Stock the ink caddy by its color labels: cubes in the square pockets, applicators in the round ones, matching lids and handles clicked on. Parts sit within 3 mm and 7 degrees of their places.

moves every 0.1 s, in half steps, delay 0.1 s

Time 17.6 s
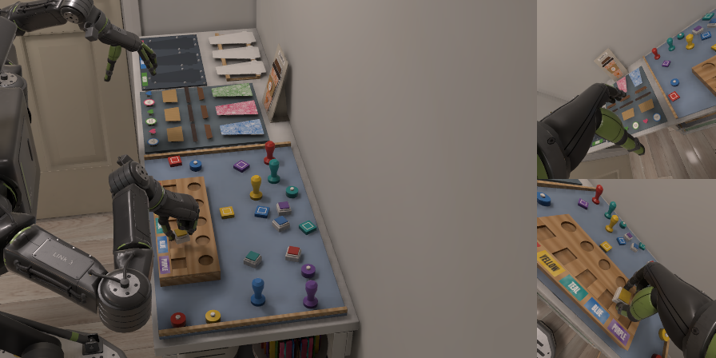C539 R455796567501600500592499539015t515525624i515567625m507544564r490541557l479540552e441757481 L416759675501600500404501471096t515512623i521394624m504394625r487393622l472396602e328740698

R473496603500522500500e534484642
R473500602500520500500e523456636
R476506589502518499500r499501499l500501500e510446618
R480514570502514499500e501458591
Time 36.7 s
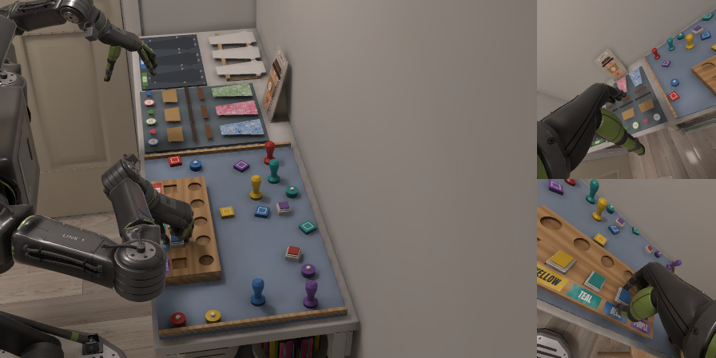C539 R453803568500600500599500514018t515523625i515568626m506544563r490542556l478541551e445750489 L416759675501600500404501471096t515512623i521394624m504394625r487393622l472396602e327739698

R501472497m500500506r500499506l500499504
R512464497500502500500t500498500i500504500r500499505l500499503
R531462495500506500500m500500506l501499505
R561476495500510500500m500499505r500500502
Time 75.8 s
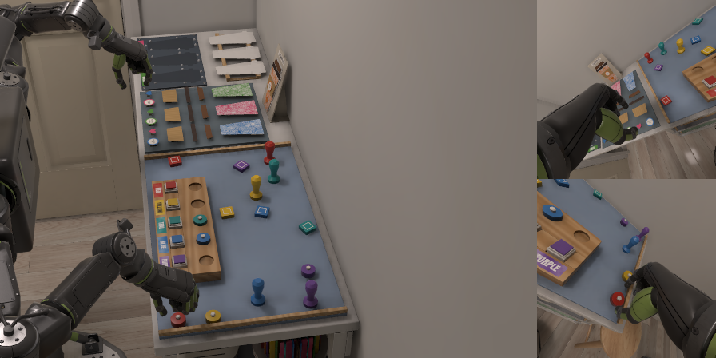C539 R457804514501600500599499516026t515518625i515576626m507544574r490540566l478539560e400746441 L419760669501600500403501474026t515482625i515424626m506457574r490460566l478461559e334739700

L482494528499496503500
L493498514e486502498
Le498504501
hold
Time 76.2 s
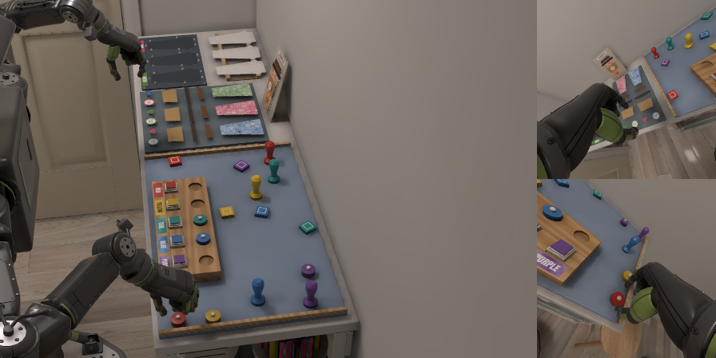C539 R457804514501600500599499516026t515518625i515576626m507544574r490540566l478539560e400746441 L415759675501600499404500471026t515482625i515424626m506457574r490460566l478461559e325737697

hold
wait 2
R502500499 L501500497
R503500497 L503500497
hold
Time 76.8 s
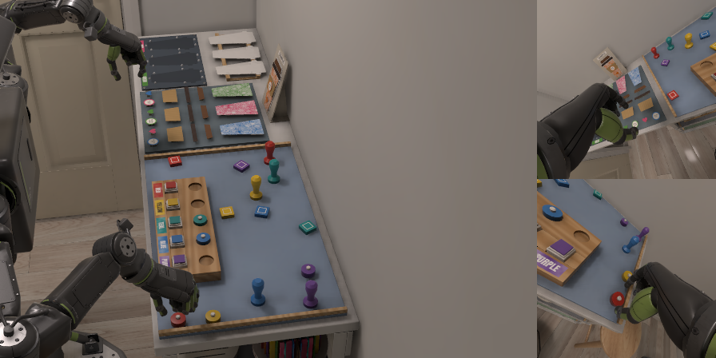C539 R457804514501600500599499516026t515518625i515576626m507544574r490540566l478539560e400747441 L415759675500600500404500471026t515482625i515424626m506457574r490460566l478461559e326737697

hold
R500500500
hold
R500504500
R500510500500498500500
R500518500
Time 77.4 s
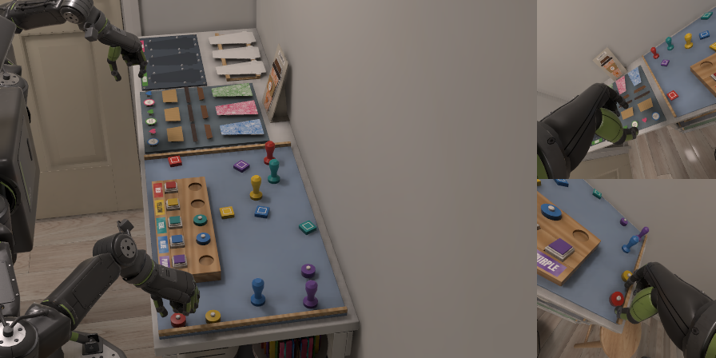C539 R457804514501600500599499516026t515518625i515576626m507544574r490540566l478539560e400747441 L416759674500600500404500471026t515482625i515424626m506457574r490460566l478461559e326737697

R500524500
R500522500
R500514500
R500506500
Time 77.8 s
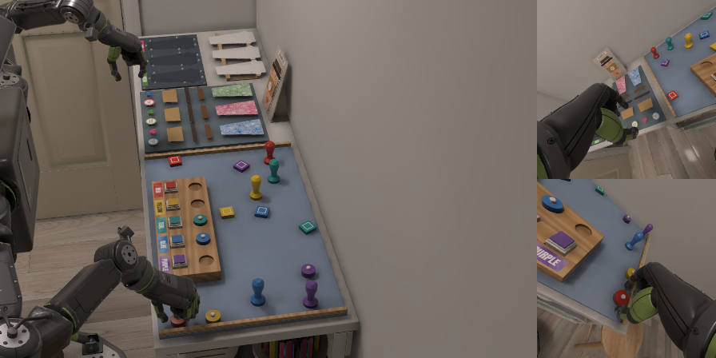C539 R457809514501600500599499517026t515518625i515576626m507544574r490540566l478539560e401748441 L416759674500600500404500471026t515482625i515424626m506457574r490460566l478461559e326737697

R500502500
hold
hold
Rt500506500i500493500
Rt500512500i500487500
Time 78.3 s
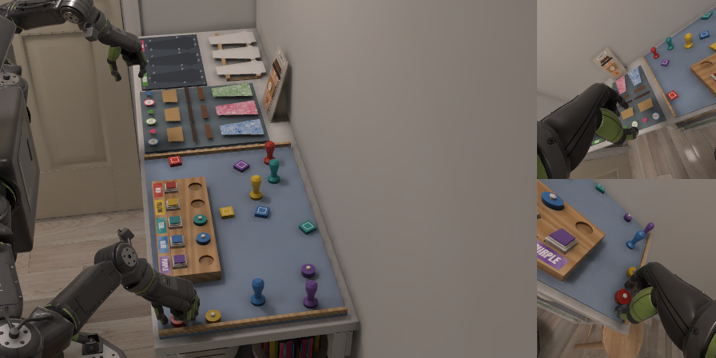C539 R457810514501600500599499517026t515518625i515576626m507544574r490540566l478539560e401748441 L416759674500600500404500471026t515482625i515424626m506457574r490460566l478461559e326737697

Rt500512500i500487500
Rt500510500i500493500
Rt500504499i501493498
Rt501510497i502488496m500500497r500501498l500500498
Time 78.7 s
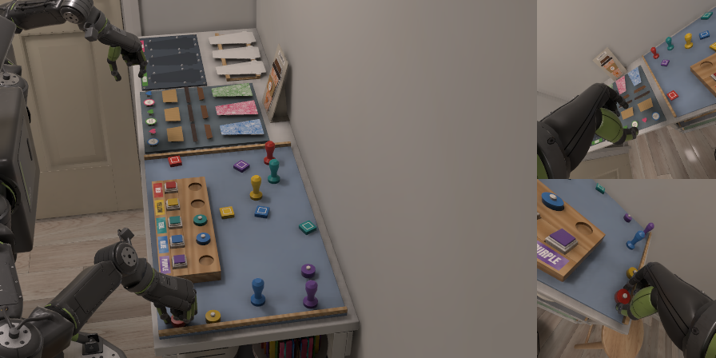C539 R457810514501600500599499517016t515525626i515568627m507544574r490540566l478539560e401748441 L416759674500600500404500471026t515482625i515424626m506457574r490460566l478461559e326737697

Rt501515495i503483494r500500497l501500497
R502488499i502485495m500500497
R502472504t501518495i502484495m500500497r500500497l501501497
R505460522t502517496i502484496m500500497r500500497
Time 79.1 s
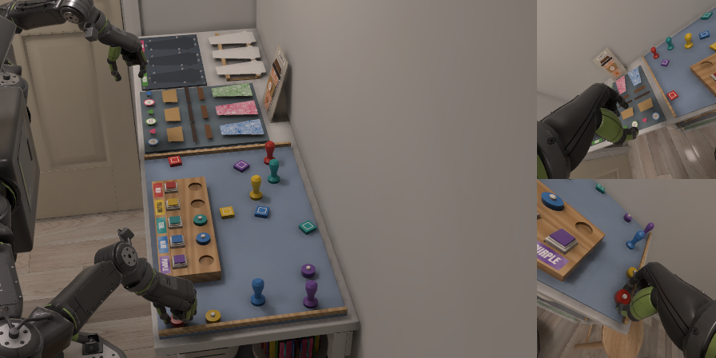C539 R457809514501600500599499517015t515525625i515566625m507544571r490540563l479539557e401748441 L416759674500600500404500471026t515482625i515424626m506457574r490460566l478461559e326737697

R509458544m500500497l500500498
R514462571m500500497r500500497l500500498
R515470589
R517476598m500500497r499501497l500501498e604492572
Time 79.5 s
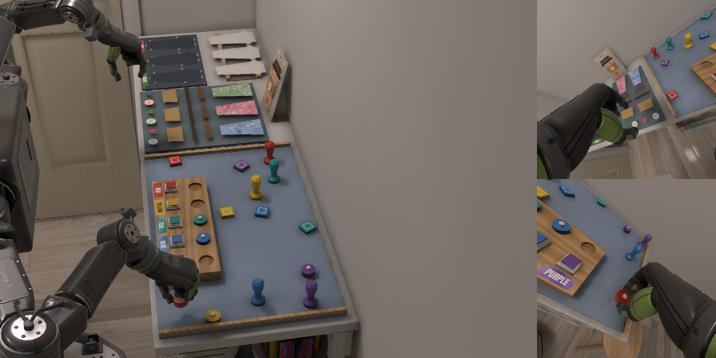C539 R459800523501600500599498517015t515525625i515566626m507544567r491540560l479540554e411747446 L416759674500600500404500471026t515482625i515424626m506457574r490460566l478461559e326737697

R516482600
R513486599
R509490599m500501498r500501499l500501498
R507494600
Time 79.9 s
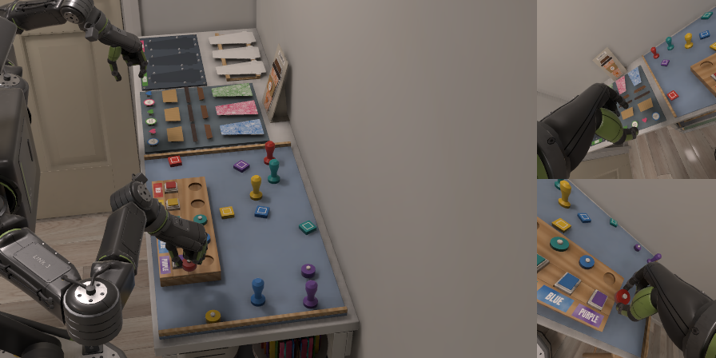C539 R462796545501600500599499517015t515525625i515566626m507544564r490541557l478541552e432746464 L416759675500600500404500471026t515482625i515424626m506457574r490460566l478461559e327738697

R505494601
R503496601r500502499
R502496600
R500498598
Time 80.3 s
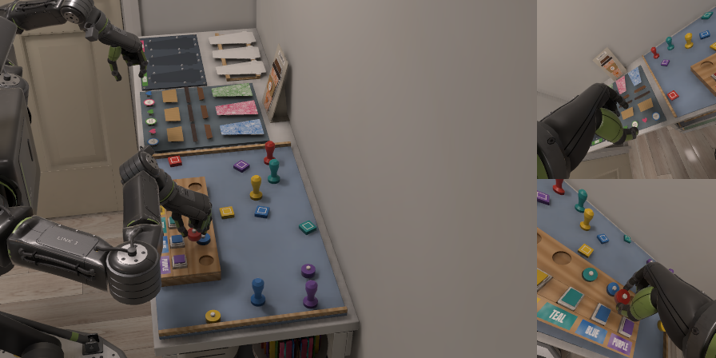C539 R463795568501600500599499517016t515525625i515566626m507545563r490542556l478542551e445746487 L416759675500600500404500471026t515482625i515424626m506457574r490460566l478461559e327738697

R498498599
R495500598
R493502599
R489504599
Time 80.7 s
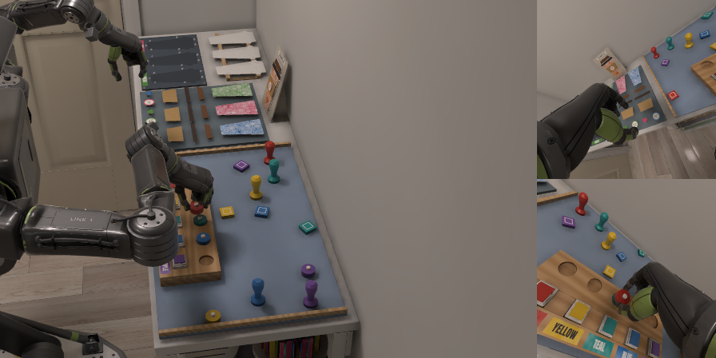C539 R463795591501600500599499517016t515525625i515566626m507545563r490543556l478542551e450746510 L416759675500600500404500471026t515482625i515424626m506457574r490460566l478461559e327738697

R488506597
R488508586
R489510570
R493512544
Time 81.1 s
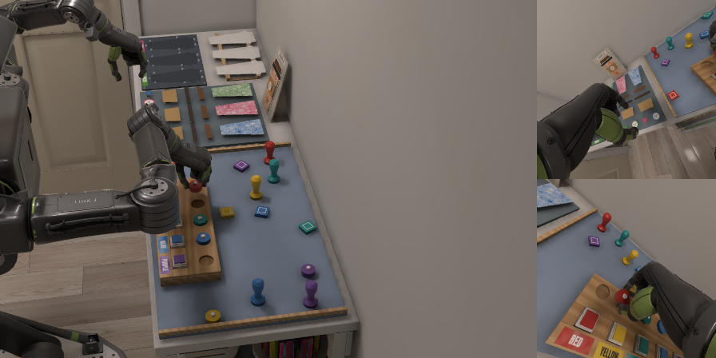C539 R461797612501600500599499517016t515525625i515566626m507545563r490543556l478542551e448747532 L416760675500600500404500471026t515482625i515424626m506457574r490460566l478461559e327738697

R494512522
R497508508
R499502503
R500500500
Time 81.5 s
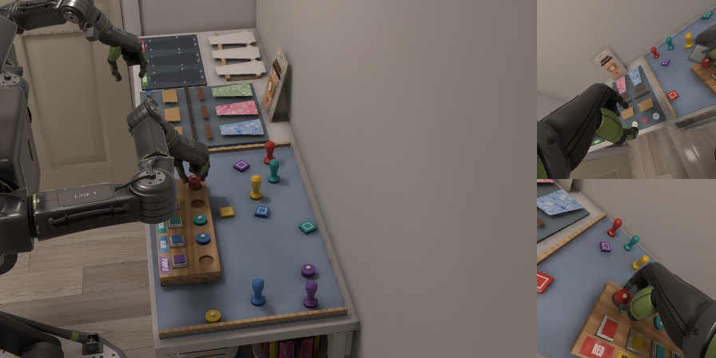C539 R460800619501600500599499517016t515525625i515566626m507545563r490543556l478542551e446748538 L416759675500600500404500471026t515482625i515424626m506457574r490460566l478461559e327738697

hold
hold
hold
hold
R498496496500502500500
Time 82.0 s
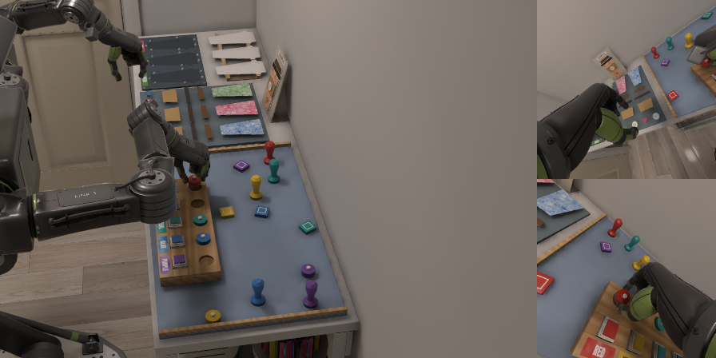C539 R460800619502600500599498517016t515525625i515566626m507545563r490543556l478542551e446748539 L416759675500600500404500471026t515482625i515424626m506457574r490460566l478461559e327738697

hold
R498496496
hold
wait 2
R500504496
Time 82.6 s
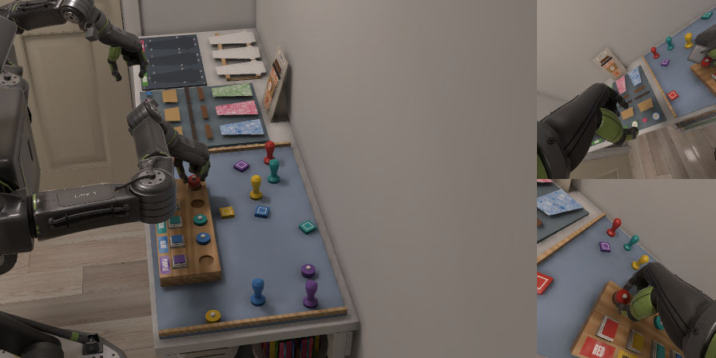C539 R460800619501600500599499516016t515525625i515566626m507545563r490543556l478542551e446748539 L416759675500600500404500471026t515482625i515424626m506457574r490460566l478461559e327738697

R502508495501498502500
R500510496
R500506496
R499506498
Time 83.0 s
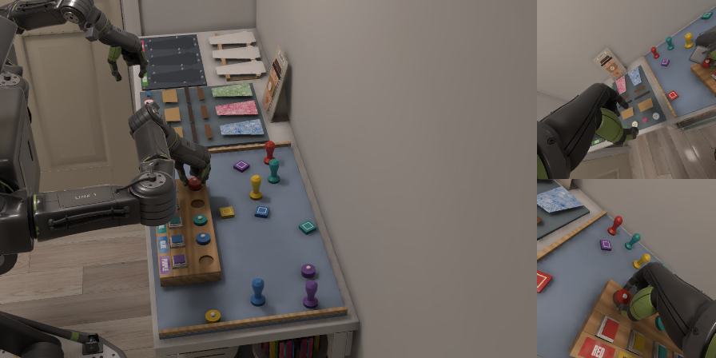C539 R460802618501600500599499517016t515525625i515566626m507545563r490543556l478542551e446749538 L416759675500600500404500471026t515482625i515424626m506457574r490460566l478461559e327738697

R499504498
R497504499
hold
R499502498
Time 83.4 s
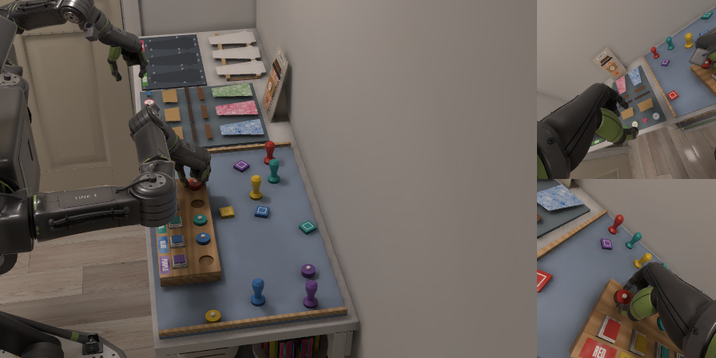C539 R460803619501600500599499517016t515525625i515566626m507545563r490543556l478542551e446750538 L416759675500600500404500471026t515482625i515424626m506457574r490460566l478461559e327738697

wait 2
R499498498t502513497i502488497
R499496498t501504499i501496499
Rt500499500i500501500
R499494498t500497500i500503500
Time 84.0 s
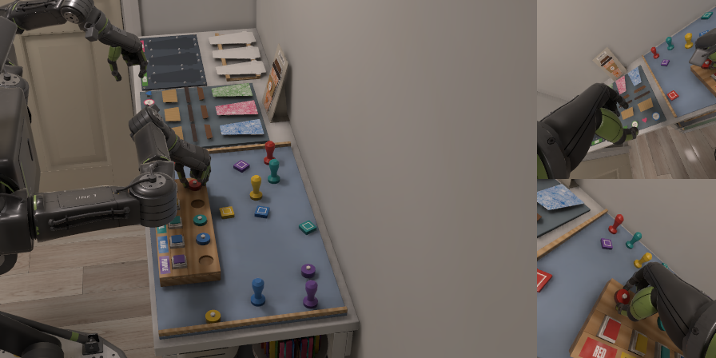C539 R460803619501600500599499517016t515524625i515566626m507545563r490543556l478542551e446750538 L416759675500600500404500471026t515482625i515424626m506457574r490460566l478461559e327738697

R498482496t500495500i500505500e499500503
R500470496t500492499i500510499m500499505r500498504l500498504
R511464486500504500500t500496500i500507500m500499506r500499503l500499503
R525464472500506500500t500499500i500503500m499500506r500498507l501498506
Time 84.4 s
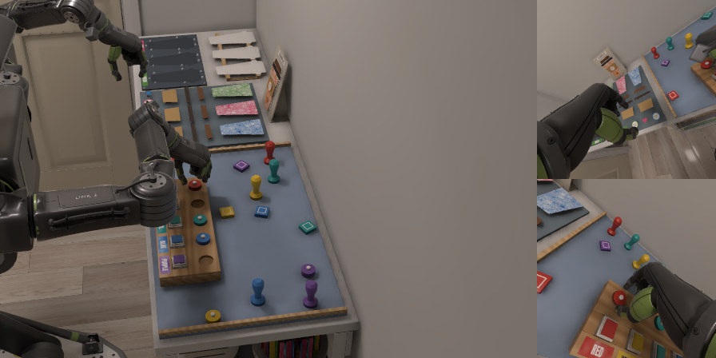C539 R460800618501600500599499517024t515519625i515572626m507545564r490543557l478541551e446749537 L416759675500600500404500471026t515482625i515424626m506457574r490460566l478461559e327737697

R546476449500510500500m499500506r500499504l501499503
R565492430500514500500m500500505r500500504l500500502
R573502422500516500500r500500502l500500502
R574504419500518500500m500500502r500500502l501499502
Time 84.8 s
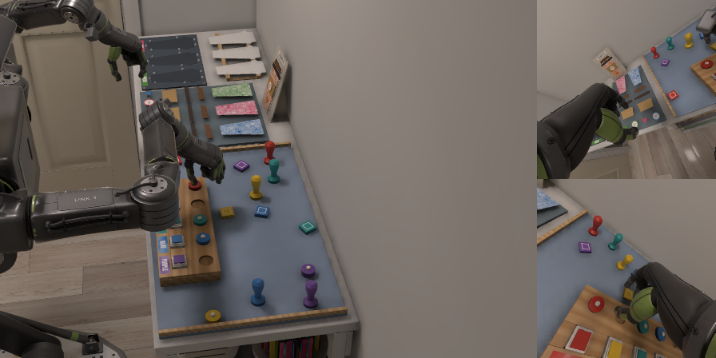C539 R470795609501600500600499509027t515518625i515576626m506544572r490541563l479539556e448746529 L416760675500600499404500471026t515482625i515424626m506457574r490460566l478461559e327737697

R573502422500518500500r500500502l501499503
R573502422499518498500r500500502
R573504422499516498500r500499501
R573504422500516500500e499508459
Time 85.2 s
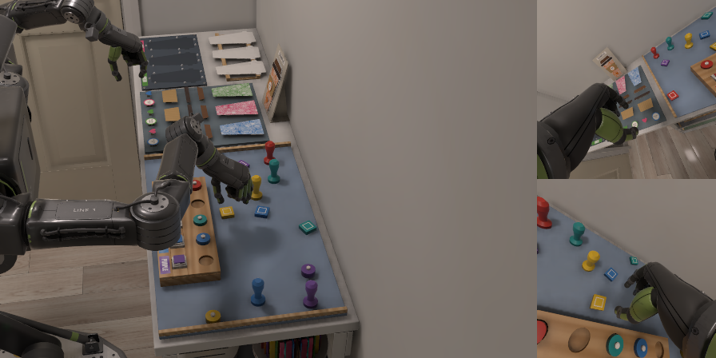C539 R487796591501600500600499496027t515518625i515576626m506544574r490541565l479539559e450746516 L416759675500600500404500471026t515482625i515424626m506457574r490460566l478461559e326737697

R573504422500516500500e498508460
R573506422501518497500e497508469
R571504423501518497500 Le498502501
R571504423500516500500
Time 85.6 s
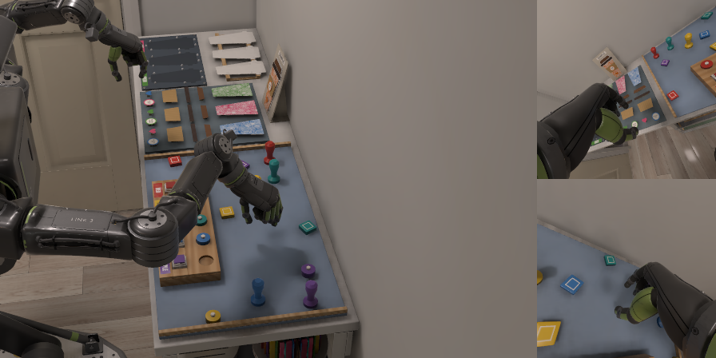C539 R503798575501600500599499483027t515518625i515576626m506544574r490540566l479539560e449748507 L416759675500600500404500471026t515482625i515424626m506457574r490460566l478461559e326736697

R571510423500516500500
R572502425501516497500
R563508431499516498500
R551510443499512498500
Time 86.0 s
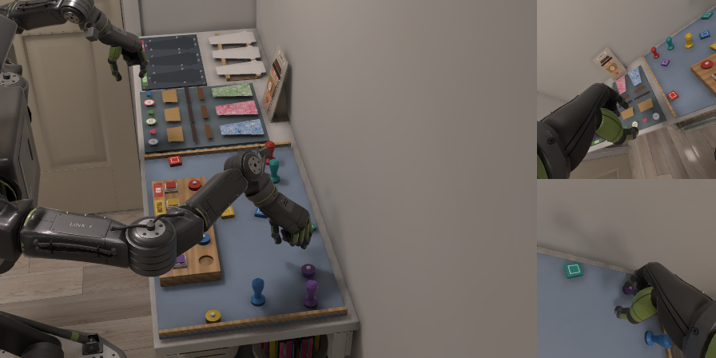C539 R521800556501600500595499469027t515518625i515576626m506544574r490540566l479539560e449749503 L416759675500600500404500471026t515482625i515424626m506457574r490460566l478461559e327737697

R529514467499508498500
R511516486
R501512497
R498504496
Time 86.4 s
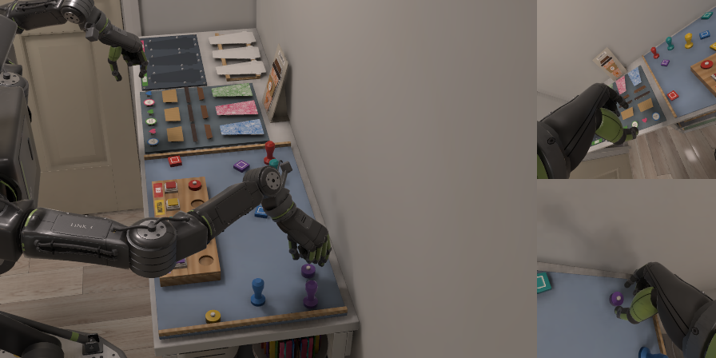C539 R527803550501600499594499465027t515518625i515576626m506544574r490540566l479539560e449750504 L416759675500600500404500471026t515482625i515424626m506457574r490460566l478461559e326737697

R498500496
hold
hold
hold
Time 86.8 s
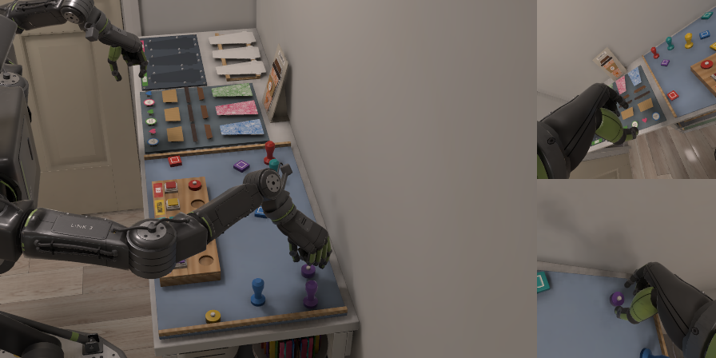C539 R527804550502600499594498465027t515518625i515576626m506544574r490540566l479539560e449751504 L416759675500600500404500471026t515482625i515424626m506457574r490460566l478461559e326737697

hold
hold
R498498501
hold
R497498499
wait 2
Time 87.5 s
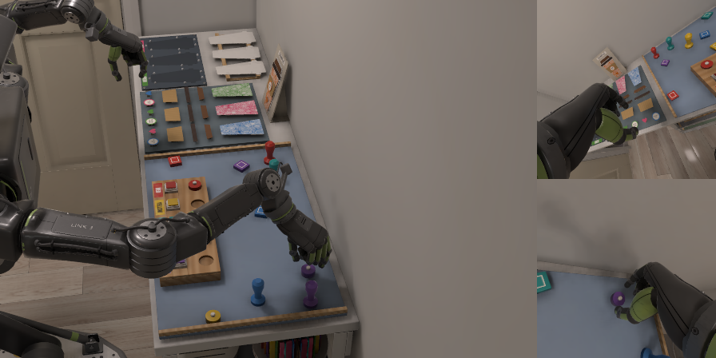C539 R527804550502600499594498465027t515518625i515576626m506544574r490540566l479539560e449751504 L416759675500600500404500471026t515482625i515424626m506457574r490460566l478461559e326737697

R498506496503500501500
R498512496
R498518496
R498520496
R499516498
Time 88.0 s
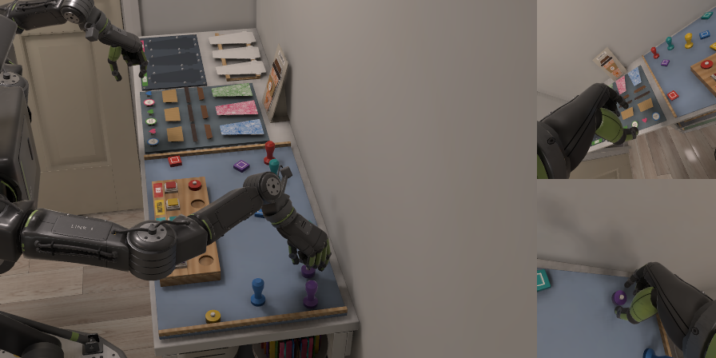C539 R527806550501600500594499465027t515518625i515576626m506544574r490540566l479539560e449752504 L416759675500600500404500471026t515482625i515424626m506457574r490460566l478461559e326737697

R499508498
R499504498
hold
hold
